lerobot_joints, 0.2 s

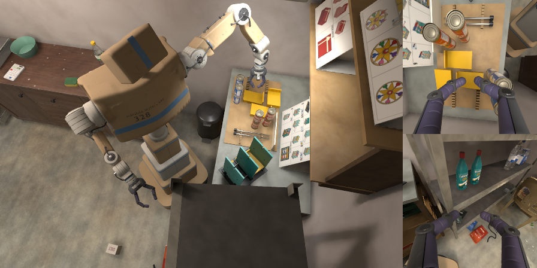R joints -34 0 2 112 -9 -18 85, 333 -250 990, 85 11 -52, 17 -98 6, 40, tips 0 -29 146, 0 28 147. L joints 26 111 -82 95 -26 19 133, 143 650 1080, 17 -6 -98, -68 -73 -7, 14, tips 0 16 146, 0 -15 146. Torso joints 742. Base. Camera 695 -161 2306, -36 25 -90, 59 80 -1
{"right_j1.pos": -34.5, "right_j2.pos": 0.1, "right_j3.pos": 1.8, "right_j4.pos": 111.6, "right_j5.pos": -8.9, "right_j6.pos": -18.5, "right_j7.pos": 85.2, "right_grip.pos": 31, "right_thumb_x.pos": 0.0, "right_thumb_y.pos": -28.7, "right_thumb_z.pos": 145.8, "right_index_x.pos": 0.0, "right_index_y.pos": 27.6, "right_index_z.pos": 146.6, "left_j1.pos": 26.5, "left_j2.pos": 111.4, "left_j3.pos": -81.9, "left_j4.pos": 95.3, "left_j5.pos": -25.6, "left_j6.pos": 19.0, "left_j7.pos": 132.8, "left_grip.pos": 11, "left_thumb_x.pos": 0.0, "left_thumb_y.pos": 16.0, "left_thumb_z.pos": 146.2, "left_index_x.pos": 0.0, "left_index_y.pos": -15.1, "left_index_z.pos": 146.3, "t1.pos": 741.8, "forward.pos": 0.0, "left.pos": 0.0, "turn_left.pos": 0.0}

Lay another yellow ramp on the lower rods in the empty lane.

{"right_j1.pos": -34.4, "right_j2.pos": 0.1, "right_j3.pos": 1.9, "right_j4.pos": 111.6, "right_j5.pos": -8.9, "right_j6.pos": -18.4, "right_j7.pos": 85.2, "right_grip.pos": 32, "right_thumb_x.pos": 0.0, "right_thumb_y.pos": -28.1, "right_thumb_z.pos": 145.9, "right_index_x.pos": 0.0, "right_index_y.pos": 28.1, "right_index_z.pos": 146.1, "left_j1.pos": 26.4, "left_j2.pos": 102.9, "left_j3.pos": -87.5, "left_j4.pos": 85.1, "left_j5.pos": -20.6, "left_j6.pos": 18.4, "left_j7.pos": 133.2, "left_grip.pos": 12, "left_thumb_x.pos": 0.0, "left_thumb_y.pos": 16.5, "left_thumb_z.pos": 146.2, "left_index_x.pos": 0.0, "left_index_y.pos": -14.8, "left_index_z.pos": 146.3, "t1.pos": 741.8, "forward.pos": 0.0, "left.pos": 0.2, "turn_left.pos": 0.0}
